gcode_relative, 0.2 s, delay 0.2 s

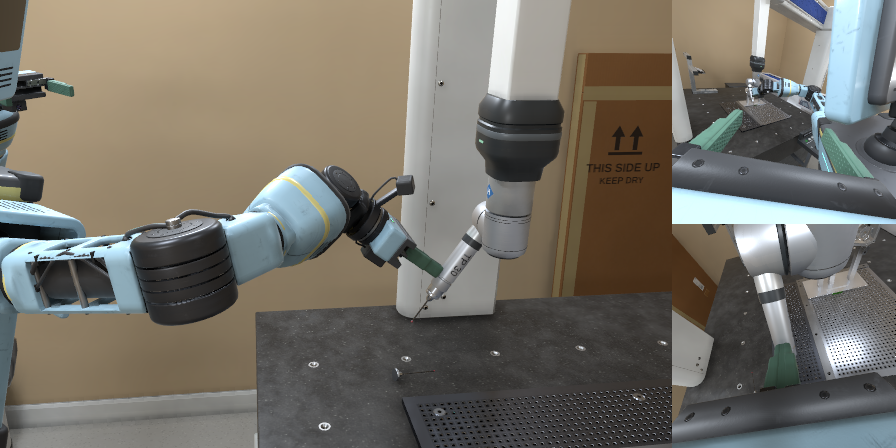R 515 -640 1171, 57 -56 -59, -70 -72 0, 0. L 285 79 1397, 3 -100 -7, -100 -3 -4, 110. Camera -279 -1043 1557, 75 57 -34, 61 -80 2

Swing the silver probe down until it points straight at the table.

T1 G91 G1 X6.9 Y-6.6 Z-4.3 A-0.9 B-1.3 C-0.4 S0.0
T2 G91 G1 X0.2 Y-0.3 Z0.3
